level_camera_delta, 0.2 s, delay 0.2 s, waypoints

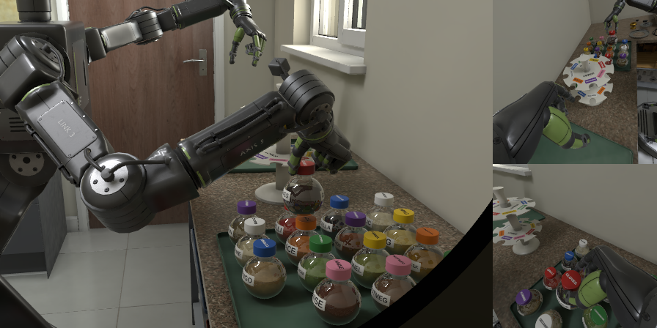R 111 278 899, -30 82 48, 86 1 52, 22, tips 15 19 124, 15 67 125, 6 45 63, -10 42 56, -22 41 51. L -8 149 1539, -22 94 -26, -76 0 66, 48, tips 15 -4 124, 15 -89 126, 7 -43 74, -10 -40 66, -22 -39 59. Base. Camera 489, 0 29 96, 100 0 0

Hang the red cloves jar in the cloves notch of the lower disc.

R529499594501503501485t502521495i503479494r501499500l501500501 L500500500500500500499t500501500i500499500m500500499r500500500l501500499 B500500500
